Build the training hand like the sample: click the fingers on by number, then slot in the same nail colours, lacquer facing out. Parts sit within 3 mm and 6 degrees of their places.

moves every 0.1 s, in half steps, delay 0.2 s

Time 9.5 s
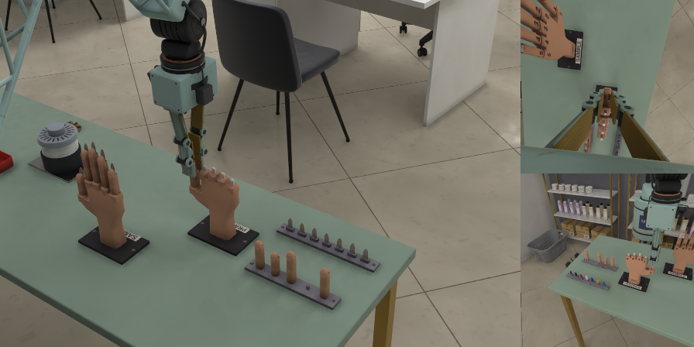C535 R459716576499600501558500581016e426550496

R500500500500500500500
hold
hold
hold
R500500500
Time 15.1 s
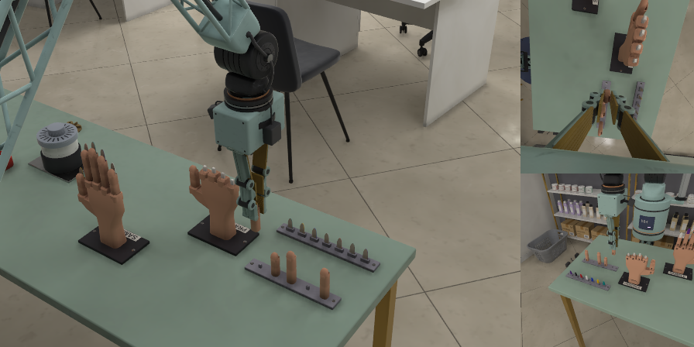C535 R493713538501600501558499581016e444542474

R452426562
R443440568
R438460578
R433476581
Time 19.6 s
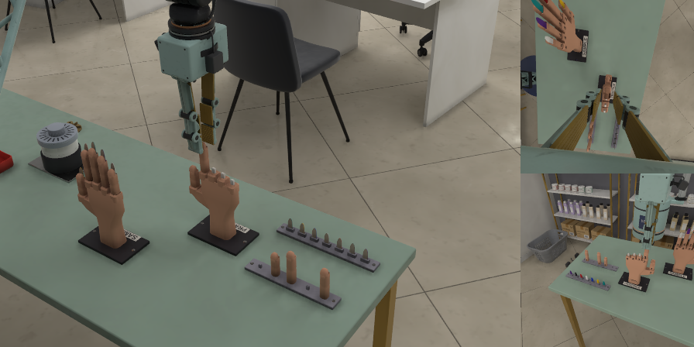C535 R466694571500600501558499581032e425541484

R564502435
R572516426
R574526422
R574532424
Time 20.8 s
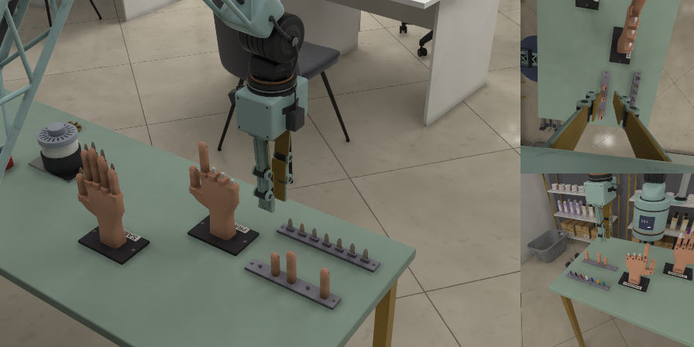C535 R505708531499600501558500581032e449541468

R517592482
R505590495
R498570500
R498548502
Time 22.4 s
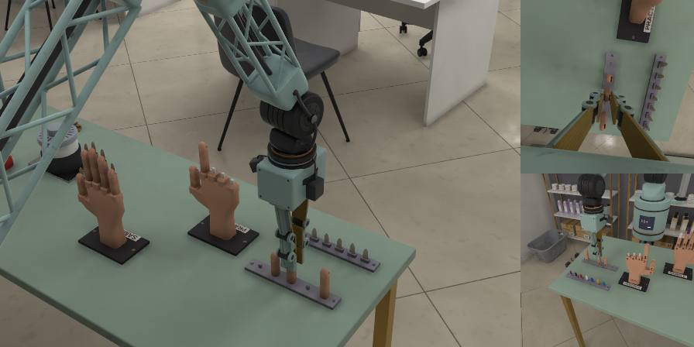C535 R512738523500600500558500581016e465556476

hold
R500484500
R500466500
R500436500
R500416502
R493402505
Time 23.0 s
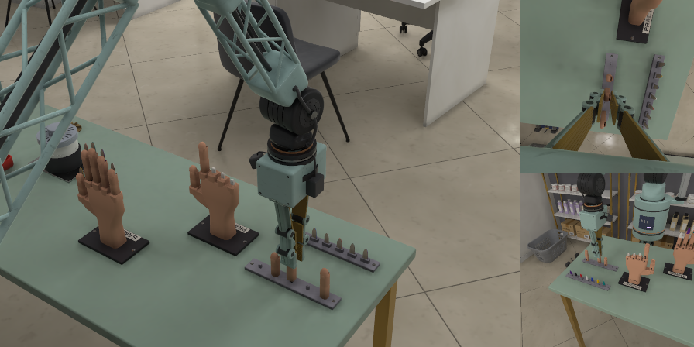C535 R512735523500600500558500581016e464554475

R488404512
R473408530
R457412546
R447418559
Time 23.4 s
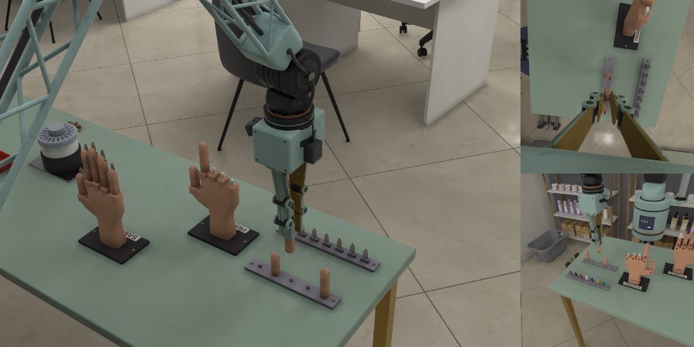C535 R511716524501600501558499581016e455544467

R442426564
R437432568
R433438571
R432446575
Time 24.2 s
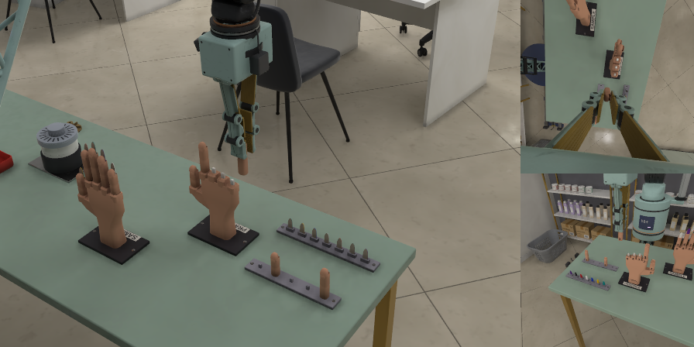C535 R487685551501600499558500581016e433534470

R452528554
R473544532
R488546514
R497534504
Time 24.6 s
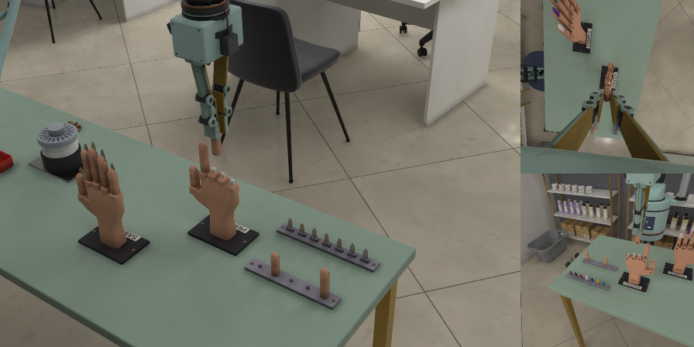C535 R474685565501600499558501581016e427537478

R500518500
hold
R500504500
hold
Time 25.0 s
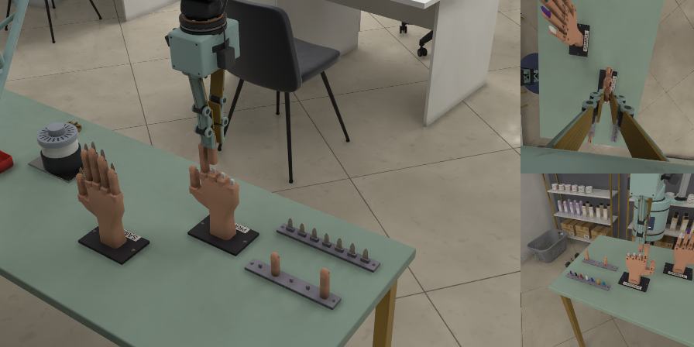C535 R472692567500600500558500581016e428540481

hold
R500508500
R502514500
R502520500
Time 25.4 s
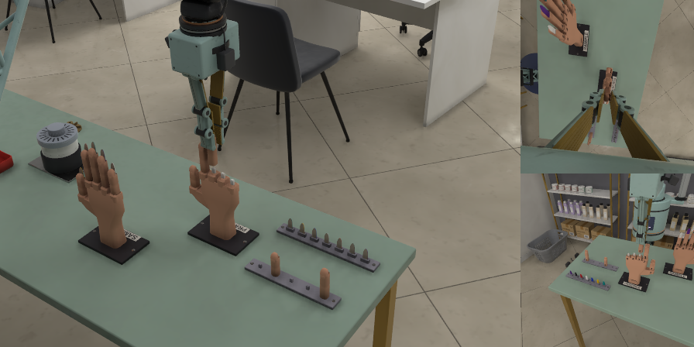C535 R472693567500600500558500581016e428540481

R500518498
R500518500
R500516500
R500516500
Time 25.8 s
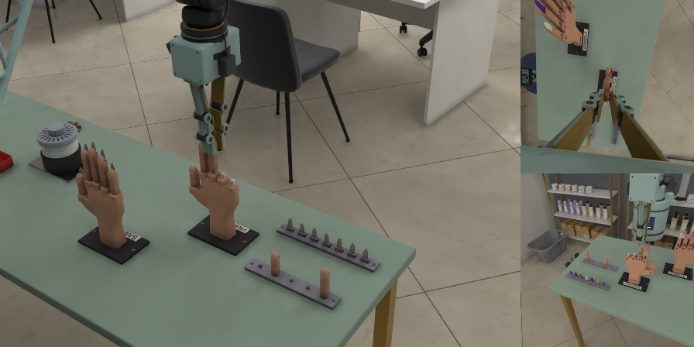C535 R472696567500600500558500581016e429541483

R500514500
R502518500
R502524500
hold
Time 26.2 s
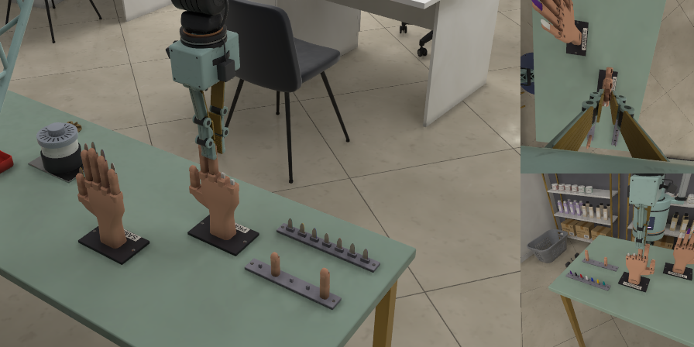C535 R472698567500600501558499581016e429542483

R502522500
R500512500
R502500500
R502498500
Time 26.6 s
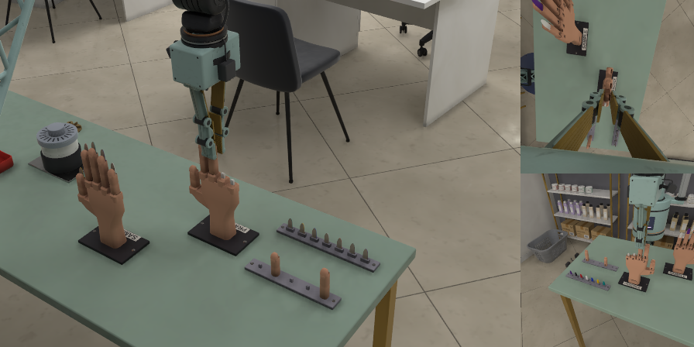C535 R472698567500600500558500581016e429542484

hold
hold
R502498500500500500516
hold
hold
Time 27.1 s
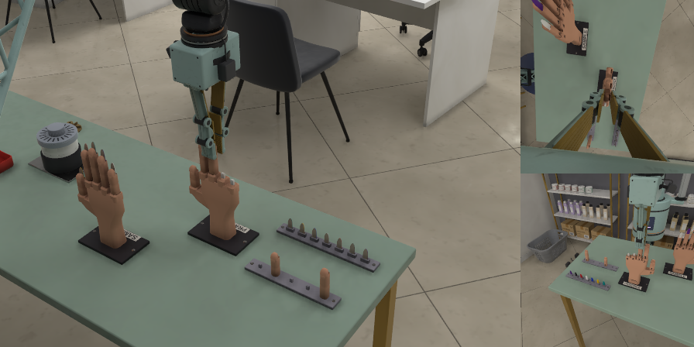C535 R472698567500600500558500581016e429542483

hold
hold
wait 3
R500480500
R500458500
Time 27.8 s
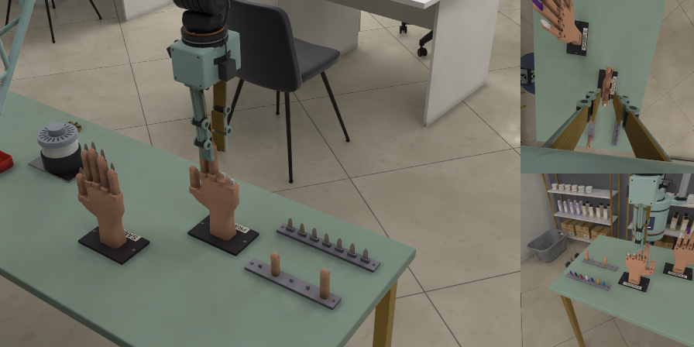C535 R472698567500600500558500581032e429542483

R505434495
R514426486
R533436468498500500500
R550458451
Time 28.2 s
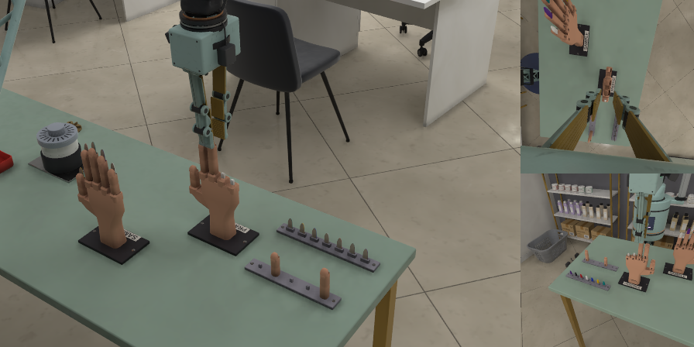C535 R473688566500600501558499581032e428539479

R566490439
R573510428
R576528426
R573540428
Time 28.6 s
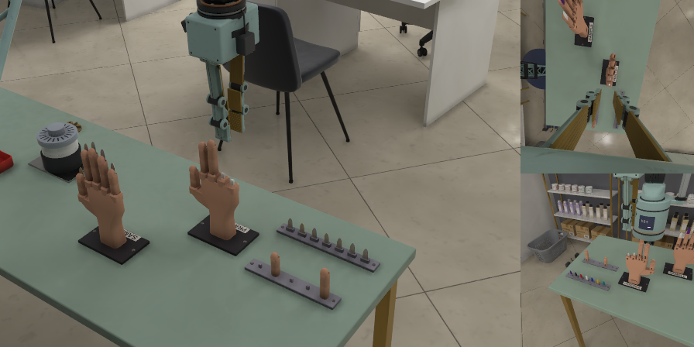C535 R484681555500600501558499581032e430534471

R571550430
R569556431
R566558435
R564562437
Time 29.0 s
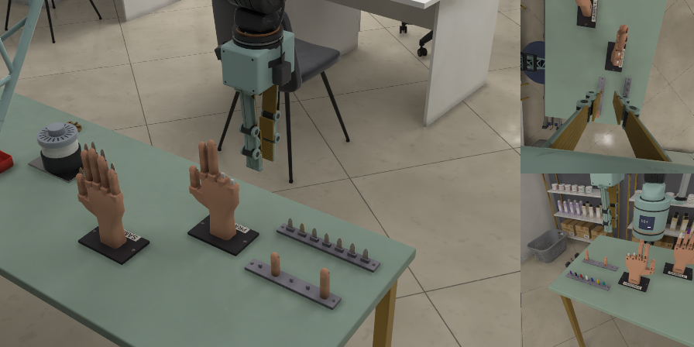C535 R500690540499600501558500581032e439535466

R564566439
R561572440
R559574444
R555578445
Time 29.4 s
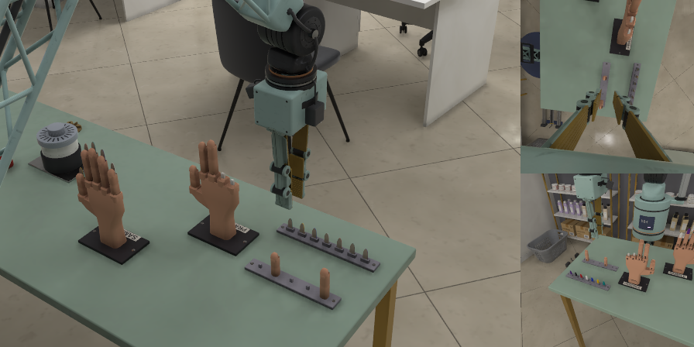C535 R514703526499600500558500581032e451539464

R550584451
R543590456
R533592468
R521590481
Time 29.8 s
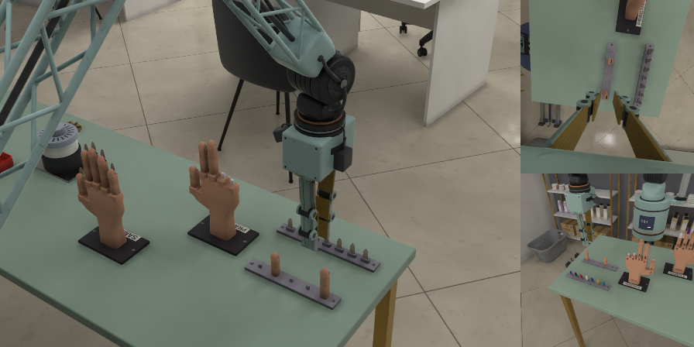C535 R525720515499600500558501581032e464547464

R509570491
R502548498
R498526502
R498516502
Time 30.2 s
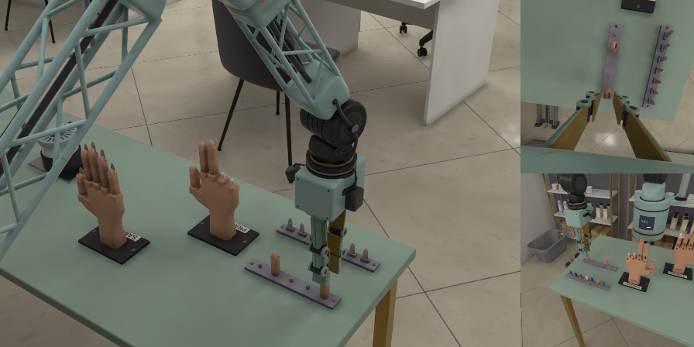C535 R529737511499600500558501581032e474557467

R500506500
hold
hold
hold
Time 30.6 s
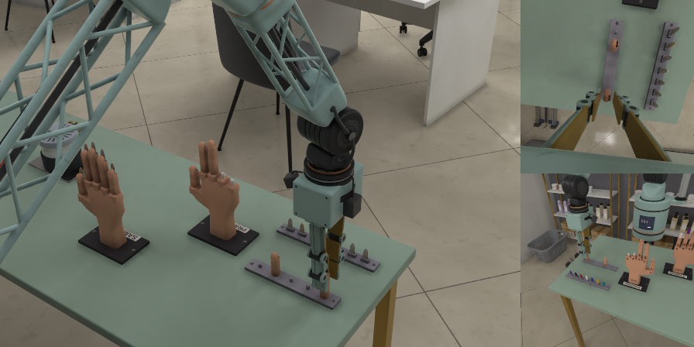C535 R529740511500600500558500581032e475559469

R500500500500500500476
hold
hold
hold
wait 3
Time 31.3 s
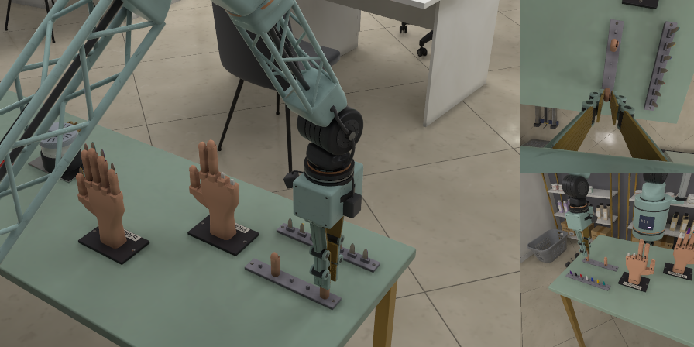C535 R529740511500600500558500581016e475559469

hold
R500484500
R500464500
R500434500
R498416502
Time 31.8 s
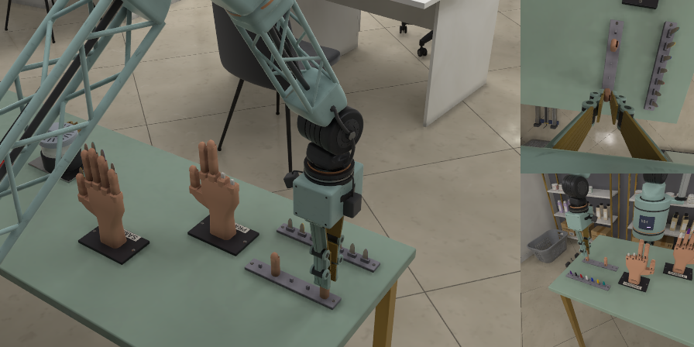C535 R529739512500600500558500581016e475558468

R493402505
R486400514
R471408530
R455414546
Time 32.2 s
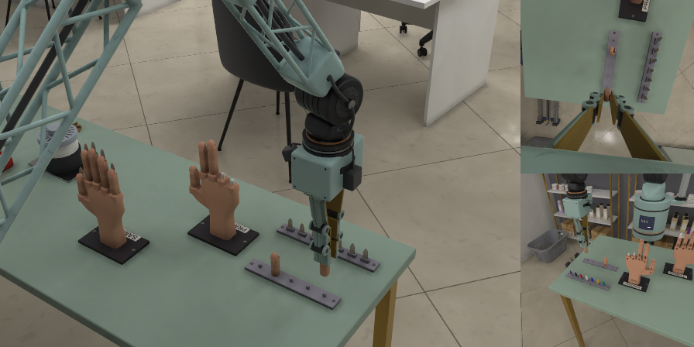C535 R528722512501600500558499581016e467549463

R441422560
R434430565
R431442569
R431446571
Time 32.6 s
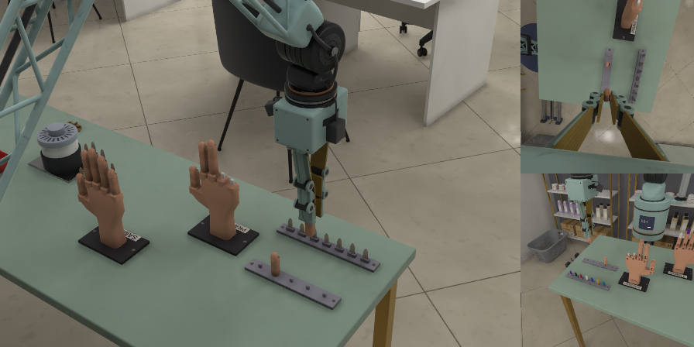C535 R519703521501600500558499581016e454540461

R429450572
R424456576
R422464577
R422472579
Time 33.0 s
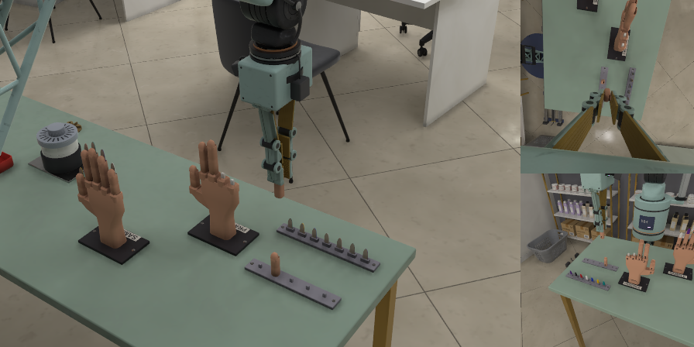C535 R505691535501600499558500581016e442536464

R422482579
R422496577
R434518567
R450538551
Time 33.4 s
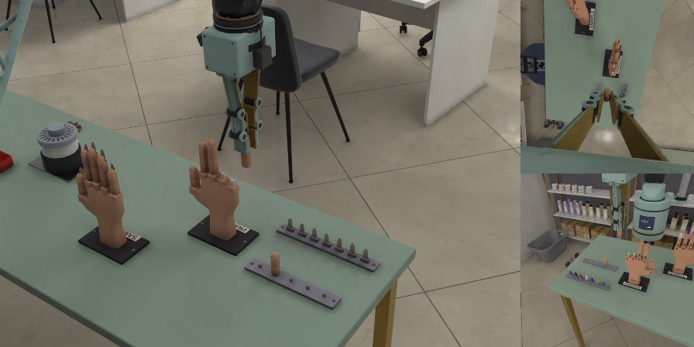C535 R488684552501600499558500581016e433535470

R472550528
R488548510
R498534502
R500520498
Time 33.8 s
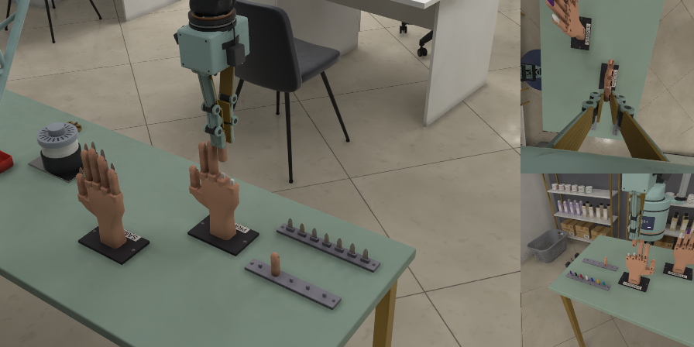C535 R477691563501600498558501581016e430539479

hold
hold
hold
R502508502
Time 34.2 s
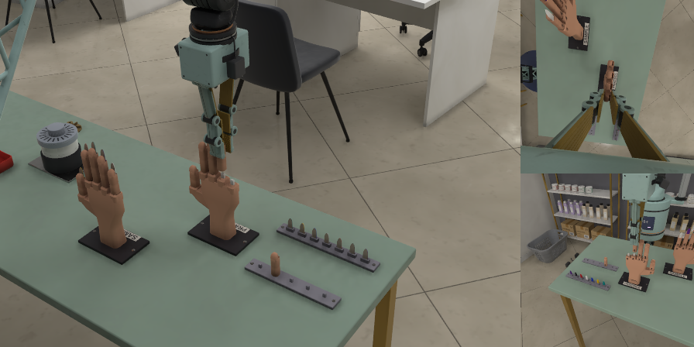C535 R477695563500600500558500581016e431540480

R502514502
R502518502
R500516500
R500518500
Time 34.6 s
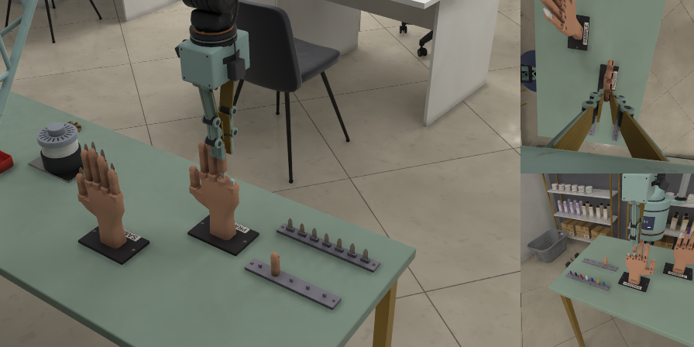C535 R477697563500600500558500581016e431541481

R500518500
R500516500
R500514498
R500520500
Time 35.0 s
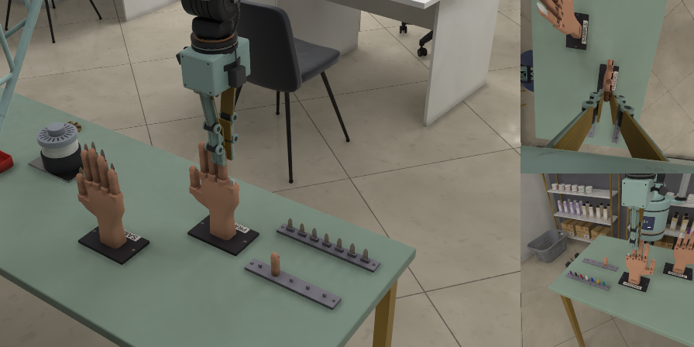C535 R477701563500600500558500581016e432543483

R500524500
hold
hold
R500510500
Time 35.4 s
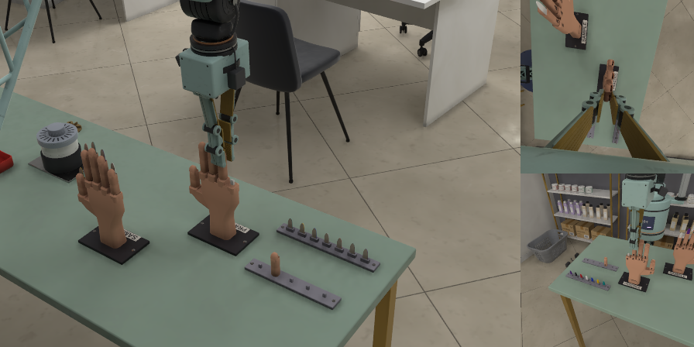C535 R477701563500600500558500581016e432543483

R502500500
R500496500
hold
hold
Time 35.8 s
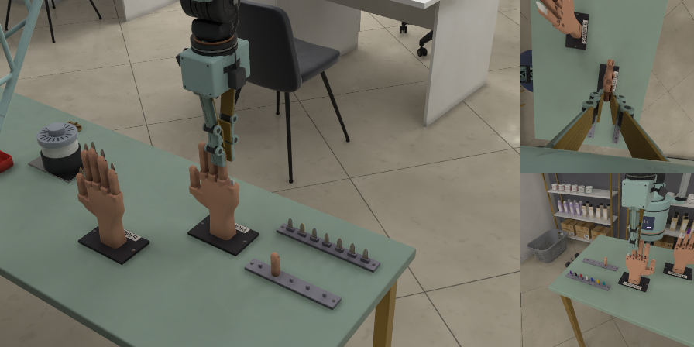C535 R477701563500600500558500581016e432543483

R500500500500500500500
hold
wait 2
R500500500500500500516
hold
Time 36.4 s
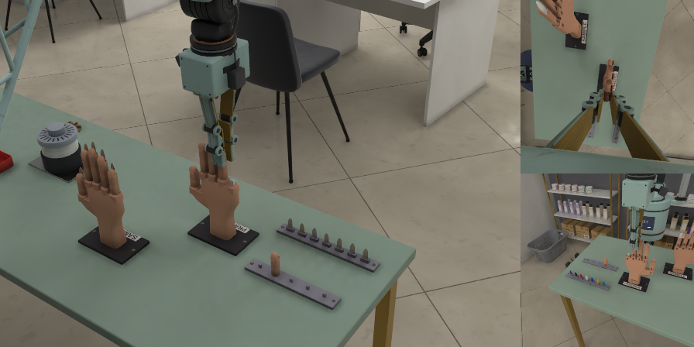C535 R477701563500600500558500581016e432542483

hold
hold
hold
hold
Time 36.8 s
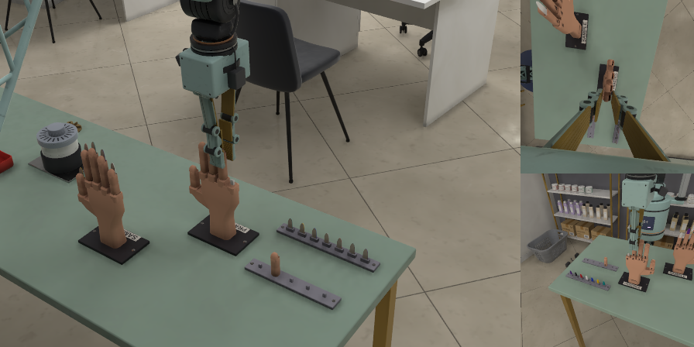C535 R477701563500600500558500581031e432542483

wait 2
R500480500
R502460500
R505446497
R507450491
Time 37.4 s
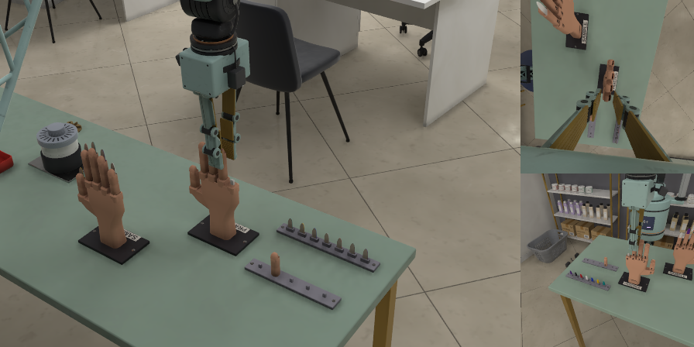C535 R477700563500600500558500581032e432542482

R520464473
R537482455
R552510437
R555534429
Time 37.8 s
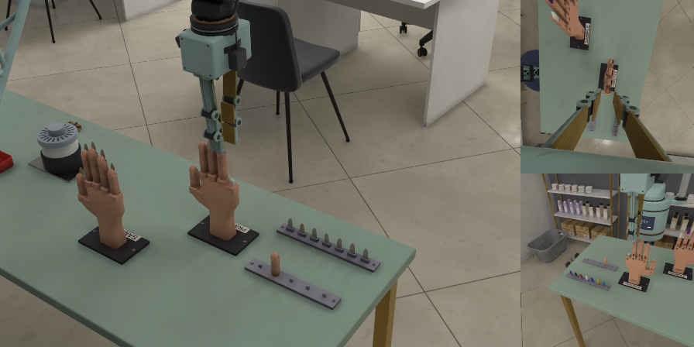C535 R479690561501600500558499581032e430538476

R555550427
R552560433
R548570438
R542578446
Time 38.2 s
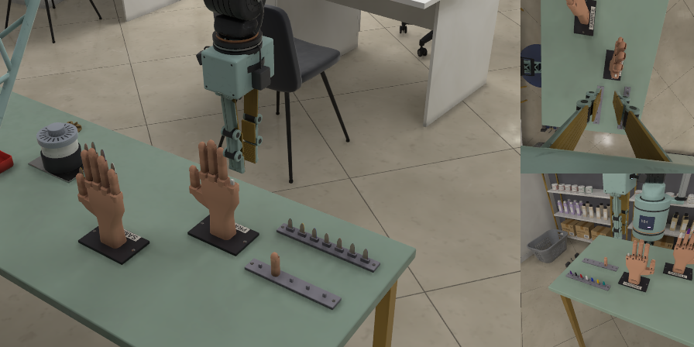C535 R490695547500600501558500581032e437537471

R537584453
R532592458
R525598467
R518598476
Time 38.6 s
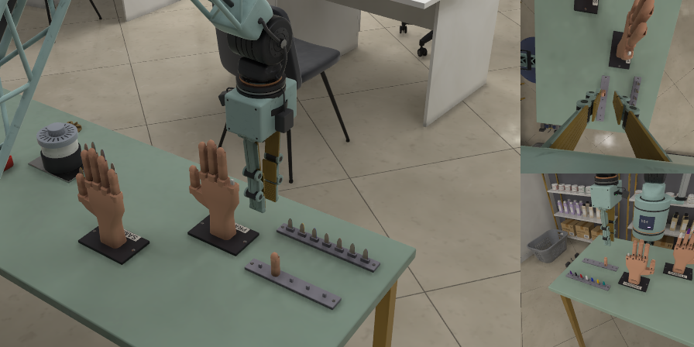C535 R500711535499600501558500581032e448542471

R510594485
R507586491
R503564496
R500542500
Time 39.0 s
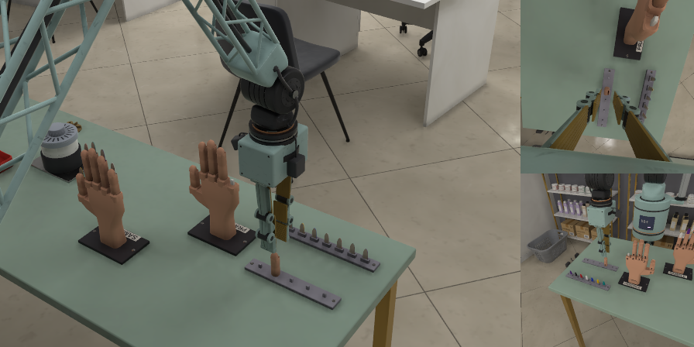C535 R504732529499600500558501581032e458552477

R498522500
R500514500
hold
hold
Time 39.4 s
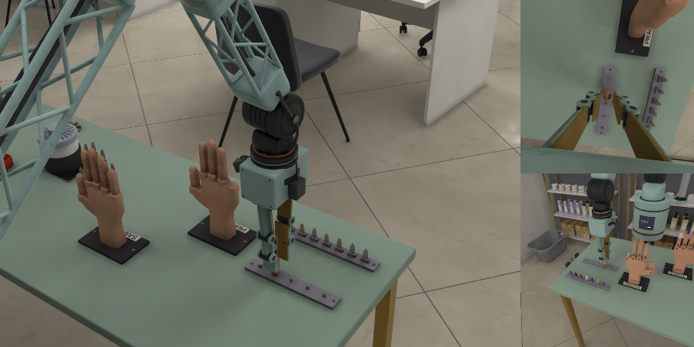C535 R504742529500600500558500582032e462558482

hold
hold
R500500500500500500476
hold
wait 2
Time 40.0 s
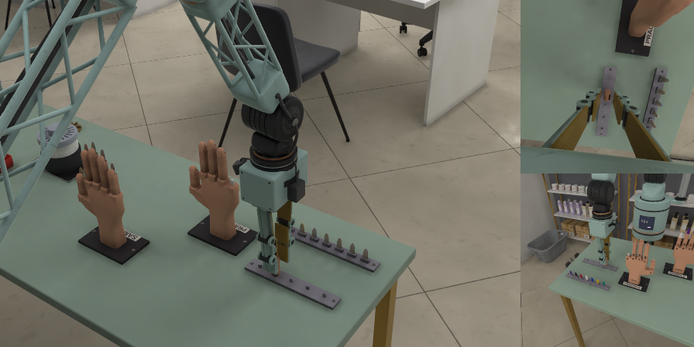C535 R504743529500600500558500582032e462558482

hold
hold
hold
hold
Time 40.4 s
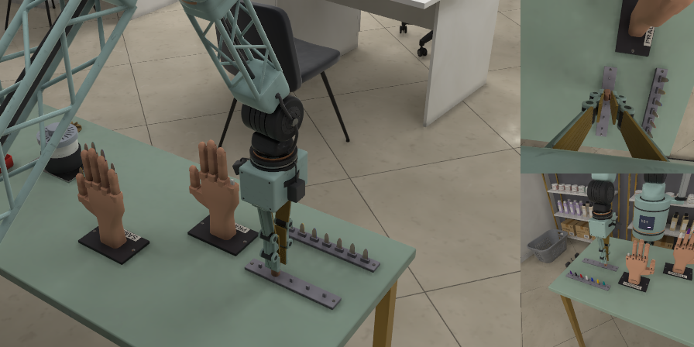C535 R504743529500600500558500582016e462558482

R500488500
R500472500
R498448500
R498432502
R495414507
R492404511
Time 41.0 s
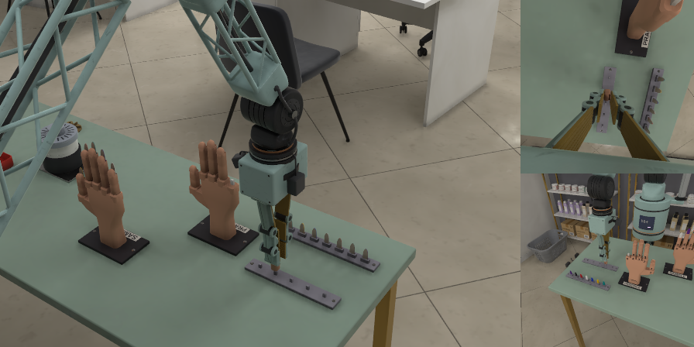C535 R504738529501600500558499581016e460555480

R487400516
R484400524
R476408537
R469414546
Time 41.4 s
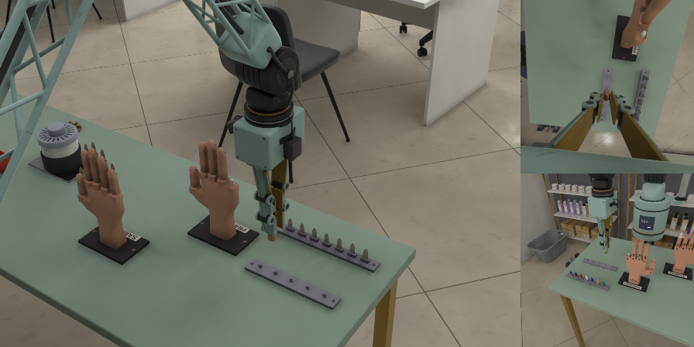C535 R502718531501600501558499581016e451544472

R461426557
R454438566
R446460575
R444480579
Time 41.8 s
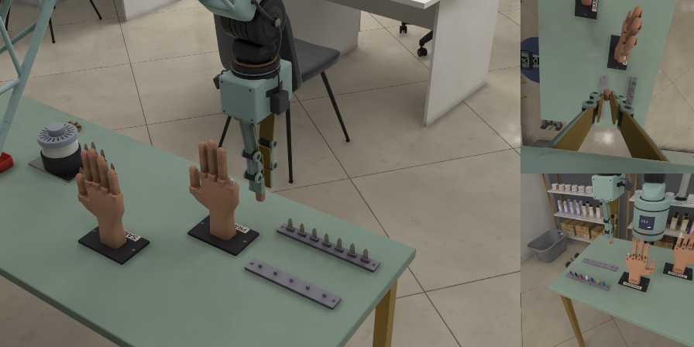C535 R496699540501600500558499581016e441538469

R449506571
R462524555
R477532533
R490532513
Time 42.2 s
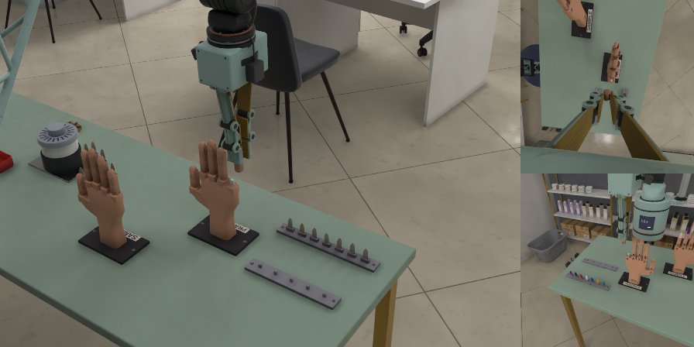C535 R485694555501600499558500581016e434539476

R500524500
R502514498
hold
hold
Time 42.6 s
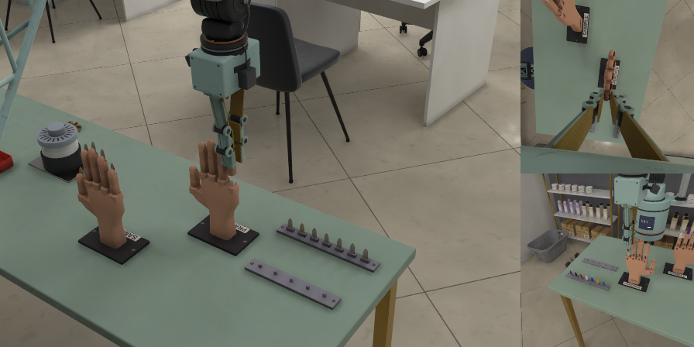C535 R483700559500600500558500582016e435542480

hold
R498508500
R498514502
R498518502
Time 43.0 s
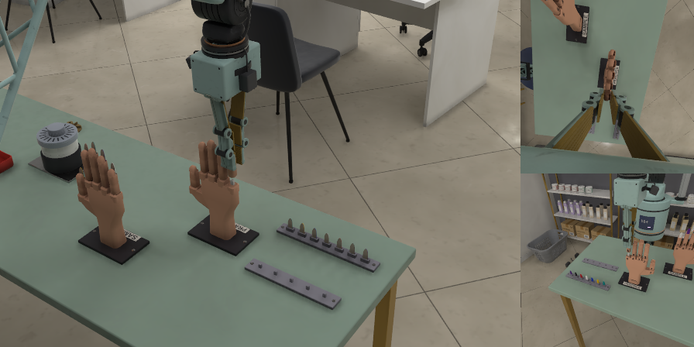C535 R483701559500600500558500582016e435542480

R500518500
R500520500
R500518500
R500516500
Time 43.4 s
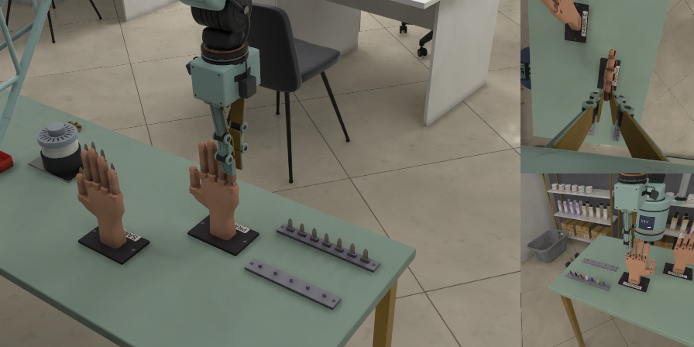C535 R482704559500600500558500582016e436543482

R500514500
R500520500
R500524500
R500526500
